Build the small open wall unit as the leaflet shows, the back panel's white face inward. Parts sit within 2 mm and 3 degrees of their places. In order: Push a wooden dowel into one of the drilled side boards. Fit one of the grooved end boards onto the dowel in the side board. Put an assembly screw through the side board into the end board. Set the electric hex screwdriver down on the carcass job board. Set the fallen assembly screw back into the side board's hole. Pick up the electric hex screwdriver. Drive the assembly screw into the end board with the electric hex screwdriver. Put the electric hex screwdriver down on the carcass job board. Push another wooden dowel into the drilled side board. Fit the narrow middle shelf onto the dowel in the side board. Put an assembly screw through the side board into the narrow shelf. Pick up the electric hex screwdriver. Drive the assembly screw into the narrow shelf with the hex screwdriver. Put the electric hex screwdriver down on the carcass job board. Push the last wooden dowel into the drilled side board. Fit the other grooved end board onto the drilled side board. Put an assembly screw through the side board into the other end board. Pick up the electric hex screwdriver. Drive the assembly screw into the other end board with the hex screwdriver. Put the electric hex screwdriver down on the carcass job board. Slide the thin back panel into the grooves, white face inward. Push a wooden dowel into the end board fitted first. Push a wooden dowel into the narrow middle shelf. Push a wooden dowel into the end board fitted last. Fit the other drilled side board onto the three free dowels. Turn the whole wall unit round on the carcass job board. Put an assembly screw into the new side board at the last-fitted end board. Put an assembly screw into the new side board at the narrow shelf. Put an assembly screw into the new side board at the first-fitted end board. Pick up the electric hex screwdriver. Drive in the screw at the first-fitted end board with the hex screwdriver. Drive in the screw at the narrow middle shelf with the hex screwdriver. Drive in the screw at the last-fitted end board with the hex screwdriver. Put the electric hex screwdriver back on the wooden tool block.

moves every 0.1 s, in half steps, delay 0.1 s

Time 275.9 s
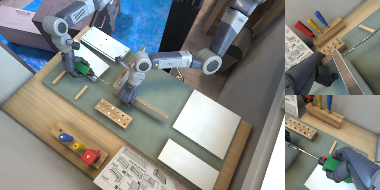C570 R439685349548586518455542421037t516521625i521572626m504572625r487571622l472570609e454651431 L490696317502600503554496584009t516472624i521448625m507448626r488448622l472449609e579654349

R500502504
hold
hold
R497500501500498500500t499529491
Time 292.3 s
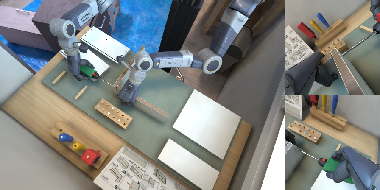C570 R445684344546587517454540421036t514520625i522570626m504571626r488571622l472569609e456652429 L490696316500600499553501585009t516473624i521448625m507448626r488448622l472449609e580655351

hold
hold
hold
Rt511553474m500485495r500495499
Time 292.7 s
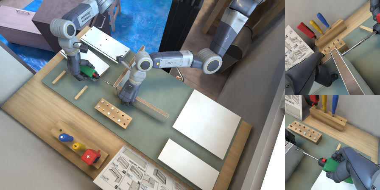C570 R445684344546587517454540421036t514520625i522570626m504571626r488571622l472569609e456652429 L490696316500600499553501585009t516473624i521448625m507448626r488448622l472449609e580655351

hold
R512502495
hold
L497522510
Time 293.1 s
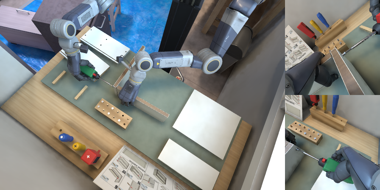C570 R446684344546587517454540420036t515519625i522570626m503571626r487571622l472569609e456652428 L490696316500600499553501585009t516473624i521448625m507448626r488448622l472449609e580655351

hold
hold
hold
hold
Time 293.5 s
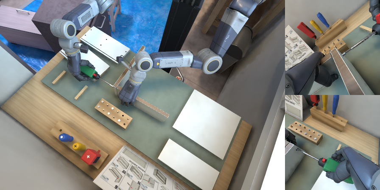C570 R446684344546587517454539420036t515519625i522570626m503571626r487571622l472569609e456652428 L490696316500600499553501585009t516473624i521448625m507448626r488448622l472449609e580655350

R511504497505498496500
hold
R510502498505498494500
R510502498
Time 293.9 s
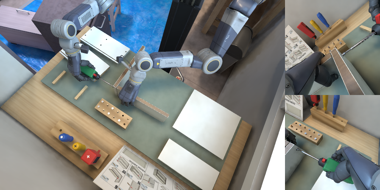C570 R446684344546587517455539420036t515519625i522570626m503571626r487571622l472569609e456652428 L490696316500600499553501585009t516473624i521448625m507448626r488448622l472449609e580655351

hold
hold
R510504498
hold
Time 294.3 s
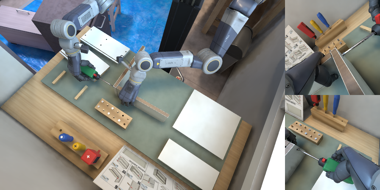C570 R446684344546587517455540420036t515519625i522570626m503571626r487571622l472569608e456652428 L490696316500600499553501585009t516473624i521448625m507448626r488448622l472449609e580655351

hold
R508502497
hold
hold
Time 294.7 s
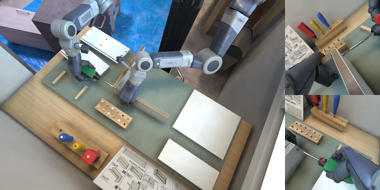C570 R446684343546587517455539420036t515519625i522570626m503571626r487571622l472569608e456652428 L490696316500600499553501585009t516473624i521448625m507448626r488448622l472449609e580655351

R510504498
hold
hold
hold
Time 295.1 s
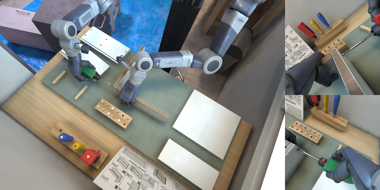C570 R446684343546587517455540420036t515520625i522570626m503571626r487571622l472569609e456652428 L490696316500600498553501585009t516472624i521448625m507448626r488448622l472449609e580655351

R508502497505498496500
hold
R510504498
R510504498
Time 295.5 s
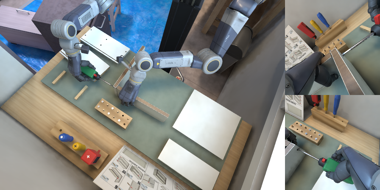C570 R446684343545587517455539420036t515519625i522570626m503571626r487571622l472569608e456652428 L490696316500600498553501585009t516473624i521448625m507448626r488448622l472449609e580655351

hold
hold
R510504498
hold
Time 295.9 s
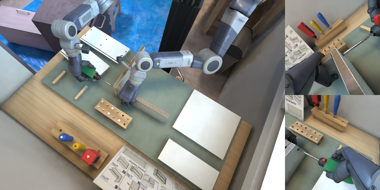C570 R447684343545588517455539420036t515519625i522570626m503571626r487571622l473569608e456653428 L490696316500600498553501585009t516473624i521448625m507448626r488448622l472449609e580655351

hold
hold
R507502499
R507502499
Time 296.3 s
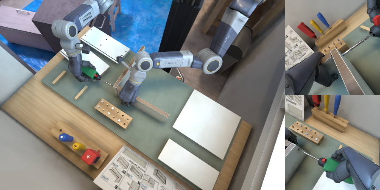C570 R447684343545588517455539419036t515519625i522570626m503571626r487571622l473569608e456653428 L490696316500600498553501585009t516473624i521448625m507448626r488448622l472449609e580655351

R507504499
hold
hold
hold
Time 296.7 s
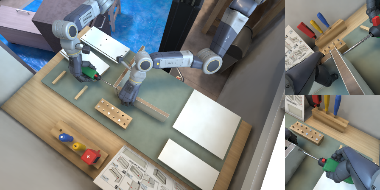C570 R447684342545588517455538419036t515519625i522570626m504571626r487571622l473569608e456653428 L490696316500600499553501585009t516473624i521448625m507448626r488448622l472449609e580655350

hold
hold
hold
hold
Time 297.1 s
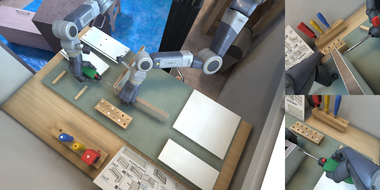C570 R447684342545588517455538419036t515519625i522570626m504571626r487571622l473569608e456653428 L490696316500600499553501585009t516472624i521448625m507448626r488448622l472449609e580655350

hold
hold
R504502500
R506502501e485486485
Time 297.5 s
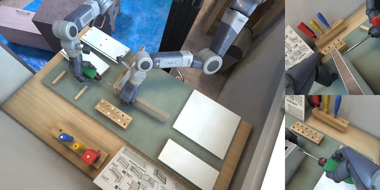C570 R447684342545588517455538419036t515519625i522570626m504571626r487571622l473569608e456653428 L490696316500600499553501585009t516472624i521448625m507448626r488448622l472449609e580655350

hold
R506504501
R507504499
hold
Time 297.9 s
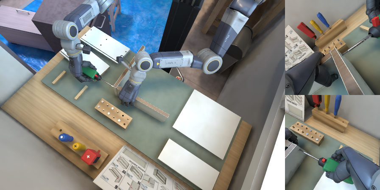C570 R448684342545588517455539419036t515519625i522570626m504571626r487571622l473569608e456652428 L490696316500600499553501585009t516472624i521448625m507448626r488448622l472449609e580655350

R507502499
Rt509553473m501485495l499498500
R508502497
hold
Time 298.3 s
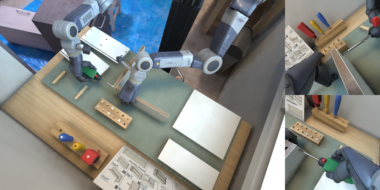C570 R448684342545588517455539420036t515519625i522570626m504571626r487571622l472569609e456652428 L490696316500600498553501585009t516472624i521448625m507448626r488448622l472449609e580655351

R510502498
hold
hold
hold
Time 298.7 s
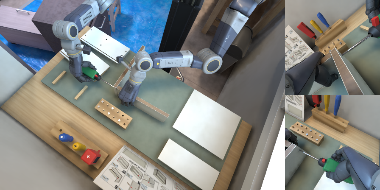C570 R448684342545588517455539420036t515519625i522570626m504571626r487571622l472569609e456652428 L490696316500600499553501585009t516472624i521448625m507448626r488448622l472449609e580655351

hold
hold
hold
hold
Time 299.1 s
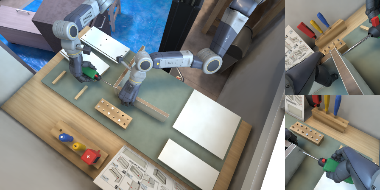C570 R448684342545588517455539420036t515519625i522570626m504571626r487571622l472569609e456652428 L490696316500600499553501585009t516472624i521448625m507448626r488448622l472449609e580655351

hold
hold
R512504499
hold
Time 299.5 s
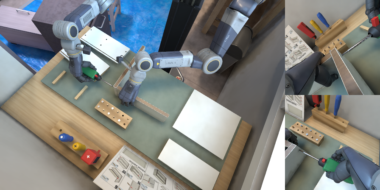C570 R448684342545588517455538420036t515519625i522570626m504571626r487571622l472569609e456652428 L490696316500600499553501585009t516473624i521448625m507448626r488448622l472449609e580655350

R513502498
Rt511553473l501497500
hold
R513502498
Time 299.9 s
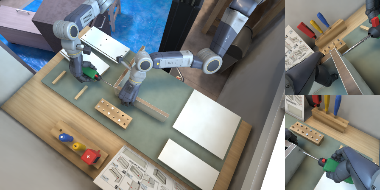C570 R448684342545588517455538420037t515519625i522570626m504571625r487571622l472569609e456652428 L490696316500600499553501585009t516472624i521448625m507448626r488448622l472449609e580655350

hold
R514504496
hold
R515502497
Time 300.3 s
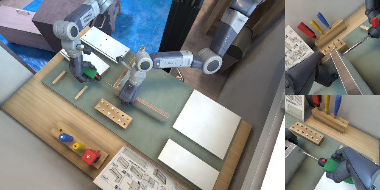C570 R448684342545588517455538420037t515519625i522570626m504571625r487571622l472569609e456652428 L490696316500600499553501585009t516473624i521448625m507448626r488448622l472449609e580655350

R515502497
hold
hold
hold
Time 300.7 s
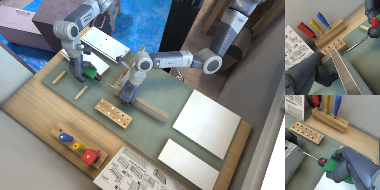C570 R448684342544588516454538419037t515519625i522570626m504571625r487571622l472569609e456652428 L490696316500600499553501585009t516473624i521448625m507448626r488448622l472449609e580655350

hold
R512504499503498495500 L496520512
R509502500497498496500 L497518510
R506502501496498500500 L497514510
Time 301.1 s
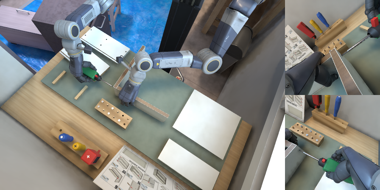C570 R448684342543589513454534418036t515519625i522570626m504571625r487571622l472569609e457653429 L490696316500600499553501585009t516472624i521448625m507448626r488448622l472449609e580655350

R504502502492500503500 L496510507
R502502501492500503500 L495508504
R499500502494500503500 L495504502500500500500
R499502502 L495502502
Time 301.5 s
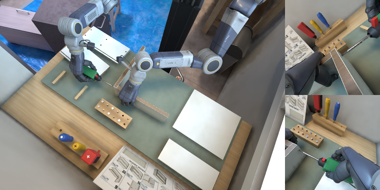C570 R448684342539592506453525415036t516520625i522570626m504571626r487571622l473569609e461656433 L490696316500600499553501585009t517472624i521448625m507448626r488448622l472449609e580655350

R496502503i498471490 L496500503
R490502506
R483502511
R473502517
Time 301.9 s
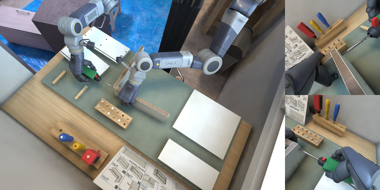C570 R447684342539592506454525415036t518520625i523571626m505571626r488571622l473569609e461656433 L490696316500600499553501584009t517472624i521448625m507448626r488449622l473449609e580655350

R468502522 Lt503455476i498526485m498516491l500501500
R482500513t504551474i498467488m500483494r501495499
hold
Rt500550474i496465486l500498500
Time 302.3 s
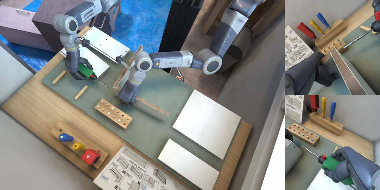C570 R442684345539592506453526416035t523522624i526573627m505571626r488570622l473567609e460656434 L490696316500600499553501585009t518472624i521448625m506448626r488449621l473450609e580655350

hold
hold
Rt499550475i496466487l502498500
hold
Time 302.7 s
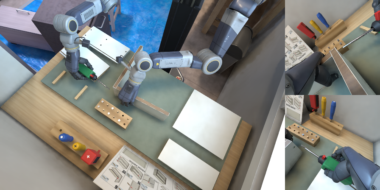C570 R442684345539592507453526416035t523522624i523573627m504571626r488569622l473566609e460656434 L490696316500600499553501585009t518472624i521448625m506448626r488449621l473450609e580655350

R500500504t498550474 L498500499
hold
Rt497550474l502499499
R498502504
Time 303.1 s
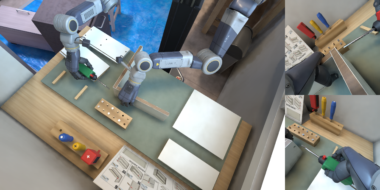C570 R442684345539592507453526416035t521522624i522573627m503571626r488569622l474567609e460656434 L490696316500600499553501585009t518472624i521448625m506448626r488449621l473450609e580655350

hold
Rt498550475i498467488m502483493l502499500
Rt496545479i498471490m502484494l502500500
Rt495542482i500474492m502485494r501496500
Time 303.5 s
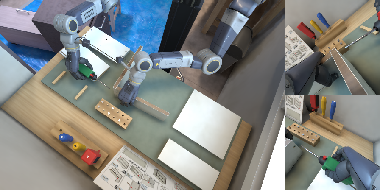C570 R442684345539592507453526416035t518522624i517573626m504572626r488570622l474568609e460656434 L490696315500600499553501585009t518472624i521448625m506448626r488449621l473450609e580655350

Rt495539485i502476494m502486495r501497500l501500500
Rt496537486m501487495r501496499l501500500 Lt502455476r500505498
Rt497536487i501478494r501495499l501500500
Rt498535488i501480495m501488496
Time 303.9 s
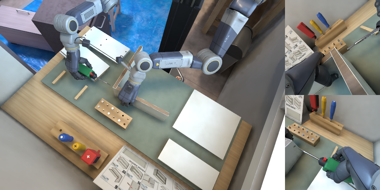C570 R442684345539592507453526416036t513520624i519571626m504572626r488572623l475571609e460656434 L489696315500600499553501585009t517472624i521448625m506448626r487449622l473450609e580655350

Rt499535488r501495499l500499500
Rt500534489i499481495m501489496l500499500 Lt500475492i499514494m499508496r501503499
Ri499482495r500495499l499499500 Lt501500500i500501500m500501500r501500500l501500500
Rt501534489 Lt500501500i500499500m500499500r500498500l500498500
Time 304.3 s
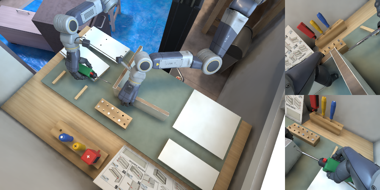C570 R442684345539592507453526416037t512520624i520571626m505572626r489572623l474572609e460656434 L489696315500600499553501585011t518473624i521447626m505448627r488449622l473450609e580655350

Lt500502500i500497500m501497500r500497500l500497500
Rl500498500 L500502504t500502499i500496499m501496499r499496500l499495500
Lt499505499i500489499m501488499r500488500l499489500
Rt502533489i500483495 Lt498508500i500485500m499485499r500483500l499481500
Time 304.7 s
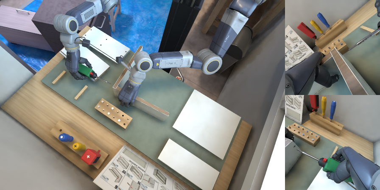C570 R442684345539592507453526416037t512520624i520571626m505572626r488572623l474572609e460656434 L490696315500600499553501585017t518476624i521443625m507444626r487445622l473445609e580655350

Lt498503501m498487500r500487500
Lt498498501m498493500r500492500l500490500
Li500498500
Rt503533489l499498500
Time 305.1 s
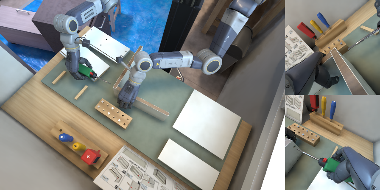C570 R442684345539592507453526416037t513520624i520571626m505572626r488572623l474572609e460656434 L490696315500600499553501585035t515479625i521430625m505429625r487429622l472427609e580655350

hold
Lt500499500
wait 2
Lt500494500i500505500m499505500r500506500l500505500
hold
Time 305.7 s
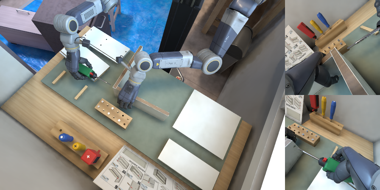C570 R442684345539592507453526416037t514520624i520571626m505572626r488572623l473572609e460656434 L490696315500600499553501585033t515477625i521429625m505429625r487428622l472427609e580655350

Lt500494500i500505500m500505500r500506500l500505500
Rt503533489m500489496l499497500 Lt500500499i500505500m500505500r500506500l500506500
Li500505500m500505500r500506500
Li500505500m500505500r500506500l500506500
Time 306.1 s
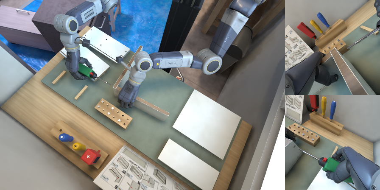C570 R442684345539592507453526416037t515520624i520571626m505572626r488572623l473571609e460656434 L490696316500600499553501585023t515474625i521437625m504436626r487437622l472435609e580655350

Ri500482495l500497499 Li500505500m500506500r500506500l500506500
Li500505500m500506500r500506500l500506500
Li500505500m500506500r500506500l500506500
Li500505500m500506500r500505499l500506500
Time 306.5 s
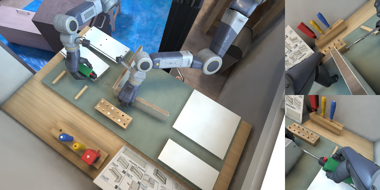C570 R442684345539592507453526416037t516520625i520571626m505571626r488571622l473570609e460656434 L490696316500600499553501585017t515475624i521443626m504443626r487445622l472442609e580655350

Li500506500m500505500
Lt500493499i500503499m500502499r500504500l501504500
Lt502479495i499509496m501504497
Lt503468488i499515492m501507495r501504498
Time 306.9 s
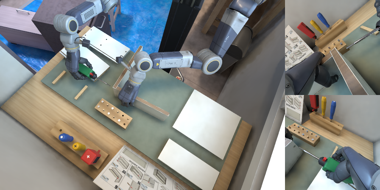C570 R442684345539592507453526416036t516520625i520571626m505571626r488571622l473570609e460656434 L490696315500600499553501585013t515474624i521446626m504447626r487449622l472448610e580655350

Lt504465486i499517491m501508495r501507497
Lt503465486i498519491m500511495l500502500
Lr501506497
Lr502507497
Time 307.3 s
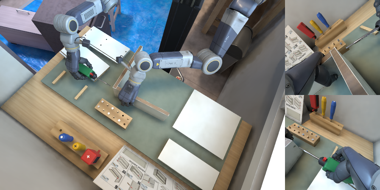C570 R442684345539592507453526416036t516520625i520571626m505571626r488571622l473570609e460656434 L490696316500600499553501584010t515472624i522447625m503448625r487449622l473450610e580655350

Lt504465485m502510495l501502499
L498502504
L495502504498502499500
L494502503498506499500
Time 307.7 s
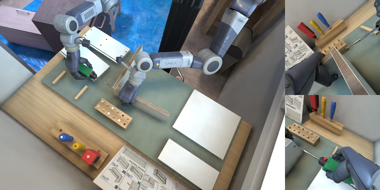C570 R443684345539592507453526416036t516520625i520571626m505571626r488571622l473570609e460656434 L490696315501600499554501584010t516472624i523447625m505448625r488450622l473450609e580655350

L493502505499508502500
L494502503499510502500
L494502503500510500500
L491502504500510500500
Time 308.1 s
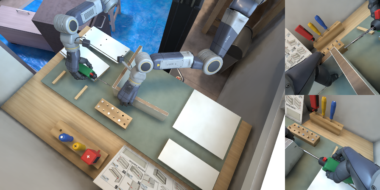C570 R443684345539592507453526416036t516520625i520571626m505571626r488571622l473570609e460656434 L489696316500600499559501581010t517472624i523447625m505448625r488451622l473451609e581655350

L494502503498508499500
Rt500533489r500496499l500498500 L496502503
Lt500465486i497520491m500508496l499500500
hold
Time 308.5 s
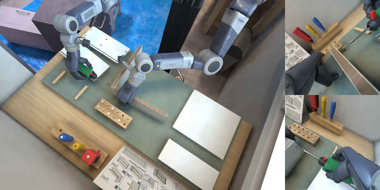C570 R442684345539592507453526416037t516520625i520571626m505571626r488571622l473570609e460656434 L488696316500600498563501578010t518472624i522446626m505449625r488451622l473452609e580654349

hold
hold
L499502502500500500500t500481495i500510496m500505498r500503499
Lt501500500i501500500m500501500r500501500
Lt500501500i500499500m500499500r500498500l500498500
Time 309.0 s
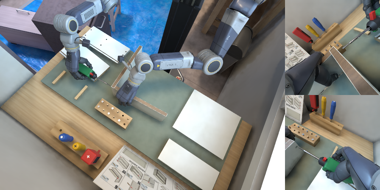C570 R442684345539592507453526416037t516520625i520571626m505571626r488571622l473570609e460656434 L488696316500600499563501578011t517473624i519446626m504448626r487451622l473452609e580654349

Lt500502500i500497500m500497500r500497500l500497500
Lt500503499i500496499m500496499r500495500l500496500
Lt499505499i500489499m500488499r500488500l499488501
Lt499509500i501485500m500484500r501483500l499483501
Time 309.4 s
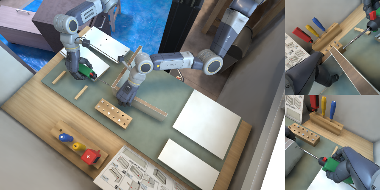C570 R442684345539592507453526416037t516520625i520571626m505571626r488571622l473570609e460656434 L488696316500600499563501578018t517476624i520442625m504444625r487447622l473448609e580654349

Lt499504500i501489500r500488499l500483500
Lt499498500r500490500
Lt499496500l500494500
Lr500497500l500497500
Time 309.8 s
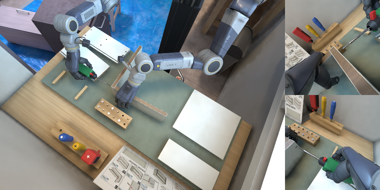C570 R442684345539592507453526416037t516520625i520571626m505571626r488571622l473570609e460656434 L488696316500600499563501578035t516480624i521429625m504430626r488430622l473429609e580654349

hold
hold
Lt500499500
Re483488502
Re465472515
